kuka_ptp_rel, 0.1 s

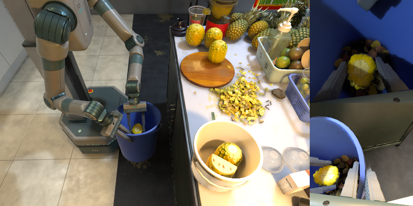R joints -23 -1 40 135 -153 82 -8, 338 -451 577, 57 -10 -82, -33 -94 -11, 13. L joints 42 -10 -97 77 -143 50 11, 360 -348 495, 4 -56 -83, -100 -9 1, 67. Torso joints 566. Camera 455 -951 1460, 1 64 -77, 100 -2 0

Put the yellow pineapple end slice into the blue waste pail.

R: GRIP(0.0)
L: PTP_REL {A1 -0.69, A2 -0.69, A3 -0.31, A4 -2.48, A5 0.28, A6 -1.58, A7 -1.06}
L: GRIP(64.3)
